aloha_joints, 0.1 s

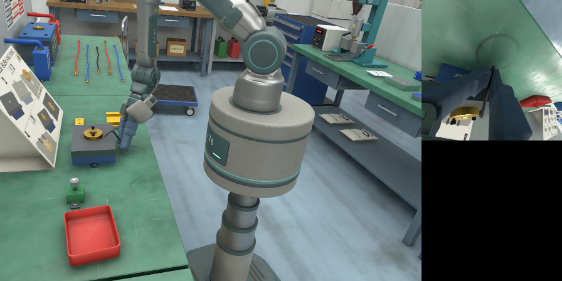R joints 41 51 129 100 30 -149, 415 -173 29, 39 31 -87, -18 95 26, 3. Torso joints 289. Camera 677 834 620, -45 -76 -47, -88 45 12
[0.715, 0.887, 2.254, 1.750, 0.522, -2.592, 0.04, 0.289]

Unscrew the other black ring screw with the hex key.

[0.732, 0.859, 2.249, 1.607, 0.547, -2.455, 0.00, 0.289]
